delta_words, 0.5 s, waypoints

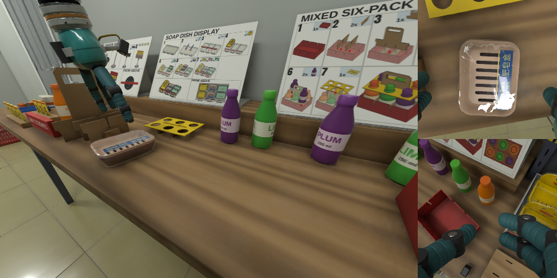R 486 -117 6, -4 83 56, 100 0 8, 23, tips 0 -20 145, 12 19 146, -12 20 146. L -216 81 321, 12 98 14, 74 1 -67, 120, tips 0 69 145, 12 -68 147, -12 -68 147. Base. Head 30 26. Camera 174, 0 44 90, 100 0 0

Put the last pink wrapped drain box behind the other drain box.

R right 0 open 1t500499500i500501500m500500500 L left 1 down 71 near 5 tipnear 1 close 1t500500501i500500500m500500500 B500500500
